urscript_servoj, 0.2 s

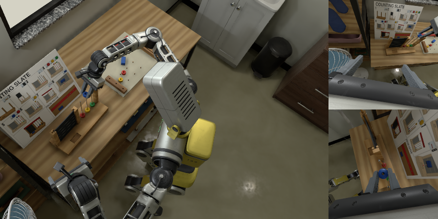R joints 104 43 -94 99 -75 67 -10, 493 -96 1022, 19 42 -89, 91 -42 0, 26. L joints 81 75 -31 113 -75 97 7, 397 302 1186, 52 -37 -77, -58 -81 0, 110. Torso joints 377. Base. Camera 177 506 2232, -5 -47 -88, -95 -25 18
servoj([1.8088, 0.7456, -1.6381, 1.7219, -1.3045, 1.1689, -0.1687]) # right
rq_move(196) # right
servoj([1.4051, 1.3032, -0.5397, 1.9686, -1.3090, 1.6876, 0.1249]) # left
rq_move(0) # left
set_torso([0.377])
set_base([0.000, 0.000, 0.0000])

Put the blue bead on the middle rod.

servoj([1.7933, 0.7484, -1.6453, 1.7291, -1.3203, 1.1513, -0.1670]) # right
rq_move(201) # right
set_base([0.000, 0.000, 0.0003])
